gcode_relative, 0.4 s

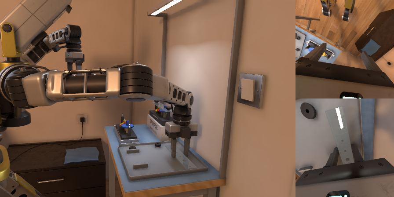R 524 -345 817, 0 0 -100, 94 -35 0, 39. L 292 137 1063, 0 0 -100, 0 100 0, 110. Base. Camera -40 -886 1168, 59 79 -18, 80 -59 3

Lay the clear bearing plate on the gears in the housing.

T1 G91 G1 X-1.1 Y5.0 Z49.7 A0.0 B0.0 C0.0 S29.3
